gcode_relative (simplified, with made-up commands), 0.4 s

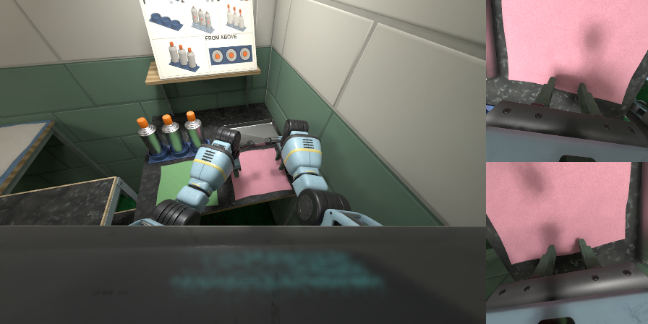R 567 -169 31, 4 11 -99, 98 19 6, 44. L 525 34 30, 8 -9 -99, -98 -19 -6, 44. Base. Camera 84 0 637, 63 0 -78, 0 -100 0

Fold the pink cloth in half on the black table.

T1 G91 G1 X-0.8 Y0.5 Z-1.5 A0.0 B0.3 C0.0 S44.2
T2 G91 G1 X0.1 Y-0.5 Z-1.1 A-0.3 B0.5 C0.0 S43.5
